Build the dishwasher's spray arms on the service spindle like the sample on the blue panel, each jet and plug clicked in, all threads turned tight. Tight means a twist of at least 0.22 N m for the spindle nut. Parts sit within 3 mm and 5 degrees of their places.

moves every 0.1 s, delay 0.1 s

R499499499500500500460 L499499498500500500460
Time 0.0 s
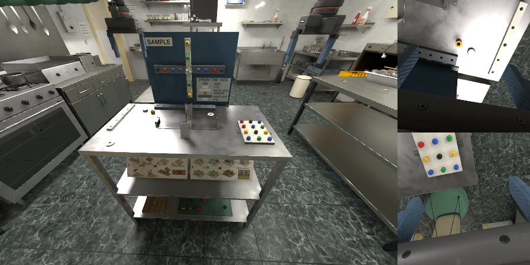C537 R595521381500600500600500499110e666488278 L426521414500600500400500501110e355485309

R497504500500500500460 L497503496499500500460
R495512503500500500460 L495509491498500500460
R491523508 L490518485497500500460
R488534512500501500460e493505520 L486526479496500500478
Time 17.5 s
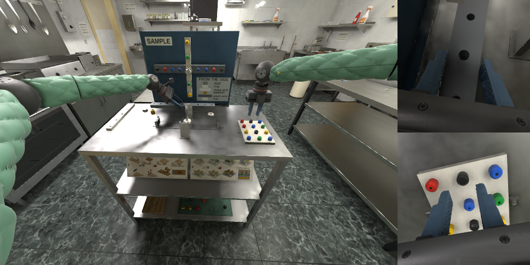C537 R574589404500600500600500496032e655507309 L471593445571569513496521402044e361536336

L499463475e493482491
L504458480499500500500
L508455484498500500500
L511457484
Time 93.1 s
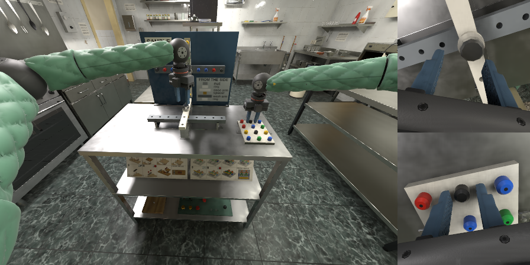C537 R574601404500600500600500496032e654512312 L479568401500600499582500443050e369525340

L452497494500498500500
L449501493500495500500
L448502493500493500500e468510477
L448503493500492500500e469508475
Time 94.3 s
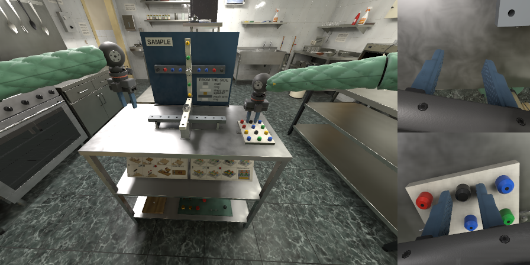C537 R574601405500600500600500496032e655511312 L414572394501600500596499471050e329533303

L453502493500492501500e485509478
L460502494500494501500e489505482
L471501496500495500500
L482499497
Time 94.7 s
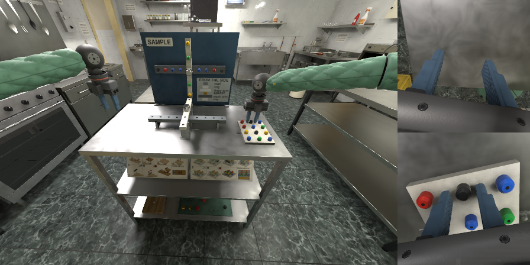C537 R574601405500600500600500496032e655511313 L394573392500600500598500482050e321536291

L492499498500498501500
L499499499
L501498499
hold
hold
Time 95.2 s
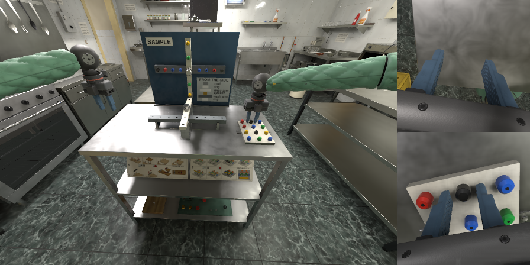C537 R574601405500600500600500496032e655511313 L390573391500600500599500484050e319537288

hold
L502498499
L503498499
hold
hold
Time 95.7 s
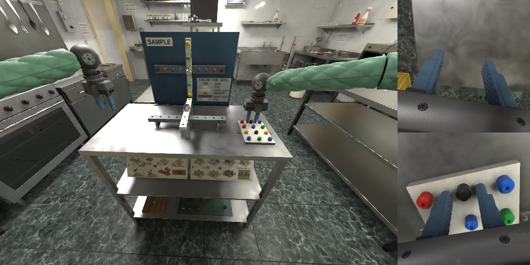C537 R574601405500600500600500496032e655511313 L391573391500600500599500484050e319537288

hold
R501499499500500500468
hold
hold
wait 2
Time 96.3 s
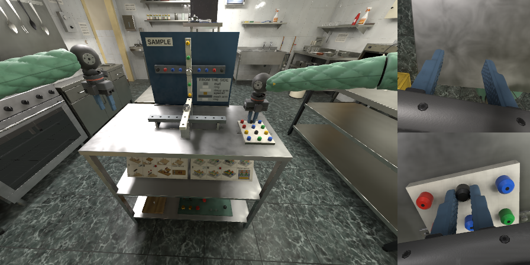C537 R574601405500600500600500496017e655511313 L391573391500600500599500484050e319537288

hold
R501494499
R501487499
R498481498
R493478498
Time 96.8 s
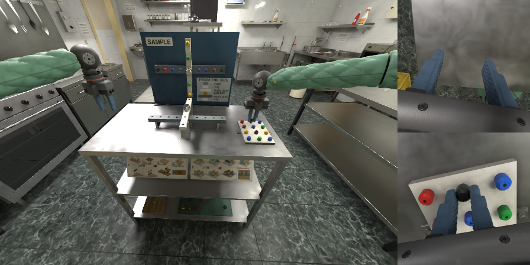C537 R574598405500600499600500496017e655511312 L391573391500600500599500484050e319537288

R483479497
R472481495e481489514 L501498499
R463484493e476488518
R457487493e474490520
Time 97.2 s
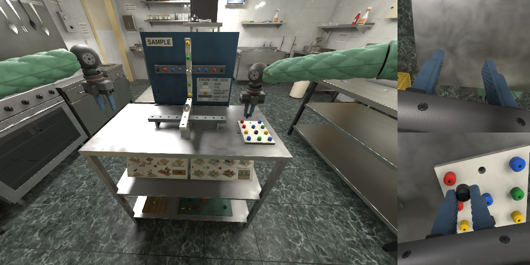C537 R565590404501600500600499496017e651506314 L391573391500600500599500484050e319537288

R453488492e471491522
R454490492e470492522
R456490492e470493521
R461491493e471494519
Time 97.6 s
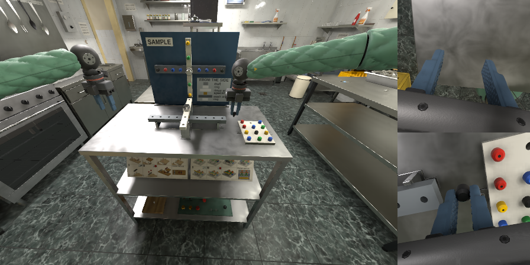C537 R545585401501600500600499496017e641501321 L391573391500600500599500484050e319537288

R470492494e476496516
R479494496
R488496497
hold
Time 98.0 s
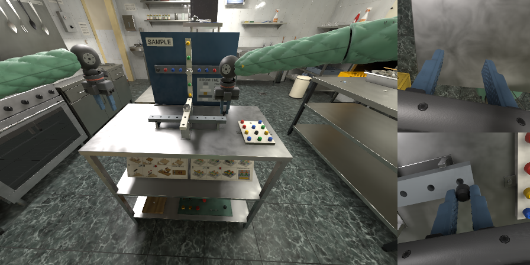C537 R532583399501600500600499496017e632497326 L391574391500600500599500484050e320537288

hold
R501499499
hold
hold
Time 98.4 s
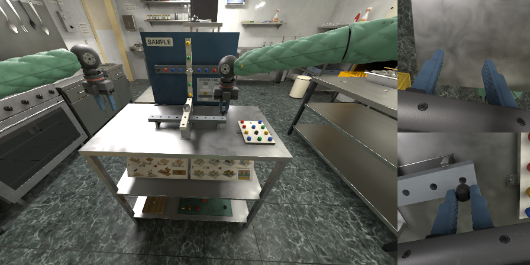C537 R532583399500600500600500496017e632497326 L391573391500600500599500484050e319537288

hold
hold
R501499500
hold
hold
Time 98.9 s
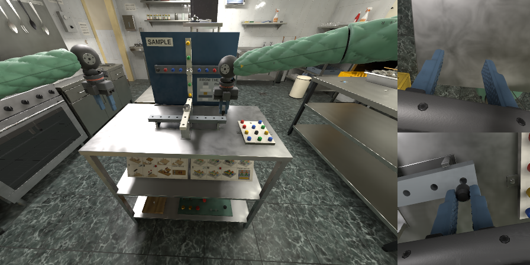C537 R532583399500600500600500496017e631497326 L391573391500600500599500484050e319537288

hold
R501503499
R501508499
R501510499501500501500
R501510499
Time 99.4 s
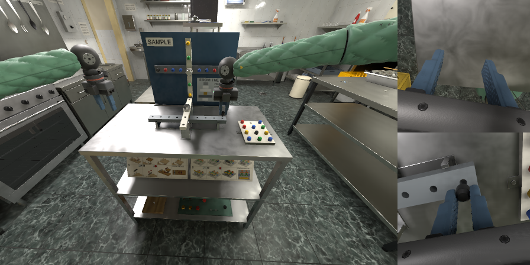C537 R532585399500600500600500496017e631498327 L391573391500600500599500484050e319537288

R501510498
R501510498
R501510499e493506508
R501509499
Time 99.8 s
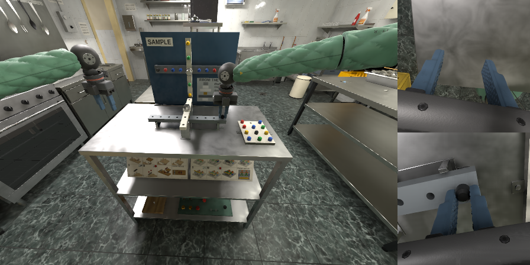C537 R532590399500600500600500496017e632500328 L391573391500600500599500484050e319537288

R501509499
hold
R501505499
R501501499
